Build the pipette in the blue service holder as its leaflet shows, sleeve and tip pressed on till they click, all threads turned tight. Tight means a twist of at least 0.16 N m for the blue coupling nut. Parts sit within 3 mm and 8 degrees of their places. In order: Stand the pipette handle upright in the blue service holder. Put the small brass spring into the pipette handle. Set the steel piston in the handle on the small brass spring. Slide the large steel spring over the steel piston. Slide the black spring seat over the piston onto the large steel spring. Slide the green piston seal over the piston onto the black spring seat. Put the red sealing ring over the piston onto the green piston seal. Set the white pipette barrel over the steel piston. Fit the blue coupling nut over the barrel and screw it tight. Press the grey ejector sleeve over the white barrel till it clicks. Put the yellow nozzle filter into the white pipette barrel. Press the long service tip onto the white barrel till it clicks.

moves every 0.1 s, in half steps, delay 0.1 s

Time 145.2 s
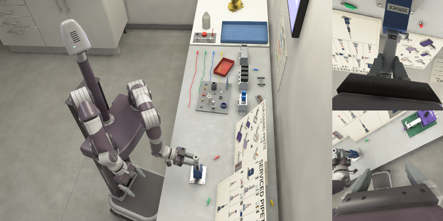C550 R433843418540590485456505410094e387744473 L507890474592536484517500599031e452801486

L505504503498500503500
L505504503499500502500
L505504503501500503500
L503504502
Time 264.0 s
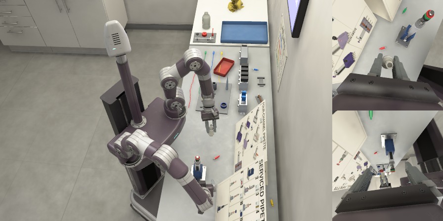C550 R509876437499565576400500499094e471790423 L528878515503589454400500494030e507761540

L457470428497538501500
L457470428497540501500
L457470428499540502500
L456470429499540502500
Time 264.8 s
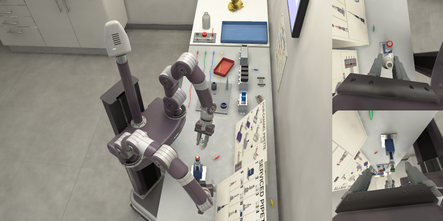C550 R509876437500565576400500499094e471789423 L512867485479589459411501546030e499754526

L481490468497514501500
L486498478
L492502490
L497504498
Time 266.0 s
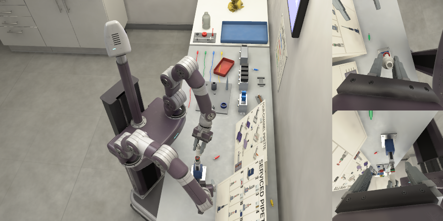C550 R509876437500565576400500499094e471789423 L508867477474588461417501556030e499755521

hold
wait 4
L499500504
hold
hold
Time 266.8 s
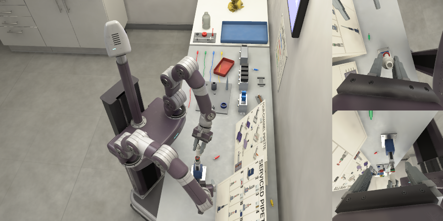C550 R509876437500565576400500499094e471789423 L508868477474588460417501556030e499755521

hold
L495500497
L494500491
L491500489
L491500489502500501500
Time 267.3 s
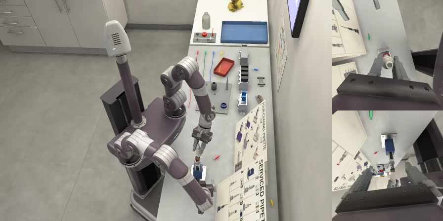C550 R509876437500565576400500499094e471789423 L507868476474588461417501556030e499755521

L492500490
L494500491
L496500495
L497500498
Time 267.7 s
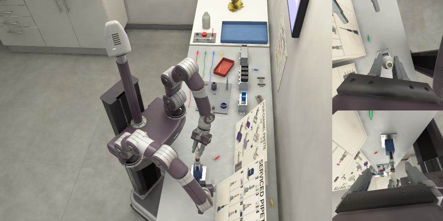C550 R509876437500565576400500499094e471789423 L506868474474589462417500556030e499755519

L497500501
L497502501
L499504502
L499506502
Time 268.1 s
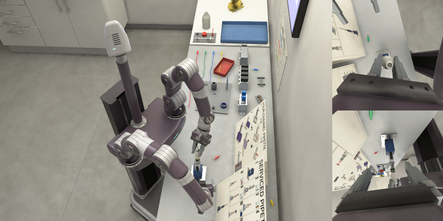C550 R509876437500565576400500499094e471789423 L506869474474588461417500556030e499756518

L499508502501500498500
L499508502
L499508502
L499508502
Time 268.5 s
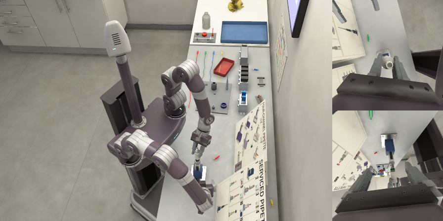C550 R509876437500565576400500499094e471789423 L506871474474589462417500556030e500757517

L499516502
L498524503
L499532502
L497530501
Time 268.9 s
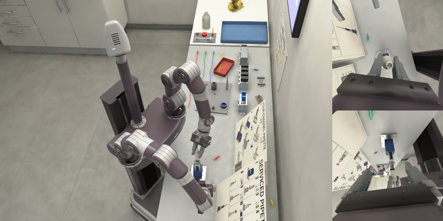C550 R508876437500565576400500499094e471790423 L506874474474589462417500556030e502759516

L496528502
L496522502
R499498502 L498516503
L499514502
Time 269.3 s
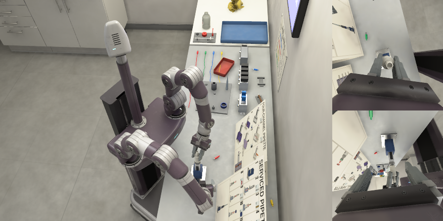C550 R509876437500565576400500499094e471789423 L506880473474589462417500556030e504763513

hold
hold
hold
hold
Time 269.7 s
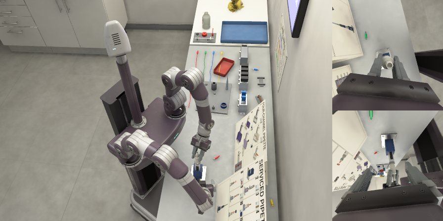C550 R509876437500565576400500499094e471790423 L506881474474589462417500556030e505765512

hold
L500500500500500500511
hold
hold
hold
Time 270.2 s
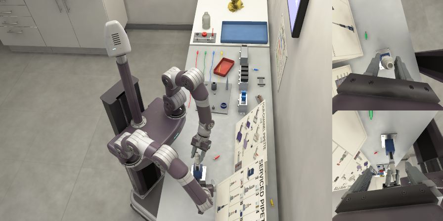C550 R509876437500565576400500499094e471790423 L506882473474589462417500556041e505765512

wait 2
L514480526498500499515
L530468552500498500500
L537476571500490500500
L536494575500480500500
L533510576502470501500
